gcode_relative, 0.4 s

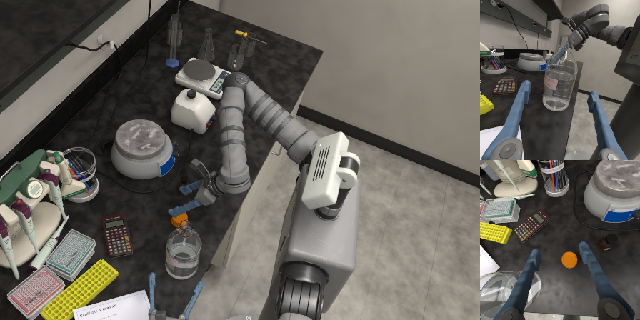R 442 -85 134, 63 -1 -77, -6 -100 -4, 84. L 371 180 115, 11 -99 -5, -99 -11 0, 124. Camera 234 866 1478, 3 -66 -75, -97 -22 15

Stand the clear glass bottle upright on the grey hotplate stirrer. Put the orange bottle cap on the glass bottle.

T1 G91 G1 X-13.4 Y-5.7 Z-19.0 A-0.8 B2.1 C-2.7 S84.0
